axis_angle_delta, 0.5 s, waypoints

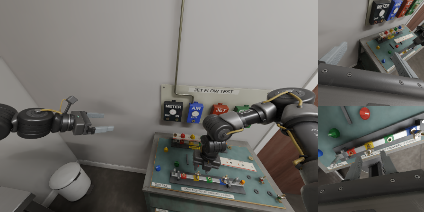R 385 -265 141, 0 1 -100, -39 -92 -1, 45. L 536 181 387, 48 -73 -49, -83 -56 1, 110. Base. Camera 139 -12 713, 83 -11 -55, -14 -99 0

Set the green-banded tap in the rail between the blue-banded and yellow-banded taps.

right position: -5.9 -15.9 0.3; rotation: -0.18 -0.02 -0.98 2.6; gripper: 4.7
left position: -0.1 0.0 0.0
base: 0.0 0.0 0.0
